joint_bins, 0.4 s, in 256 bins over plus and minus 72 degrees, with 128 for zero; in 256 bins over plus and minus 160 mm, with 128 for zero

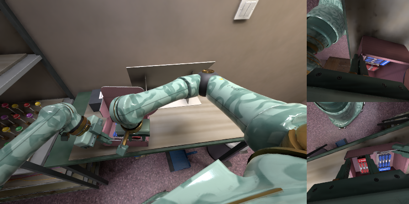R joints 79 25 -87 123 110 -121 -17, 364 -68 99, 7 -4 -100, 44 90 0, 44. L joints 60 29 -63 100 114 -101 154, 420 42 71, -24 -44 -86, 88 -47 0, 2. Torso joints 306. Base. Head -27 47. Camera 151 -36 540, 60 -31 -74, -45 -89 0

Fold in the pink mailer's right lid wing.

111 159 153 151 118 134 41 103 128 128 128 127 128 128 127 0 128 128 128 128 128 128
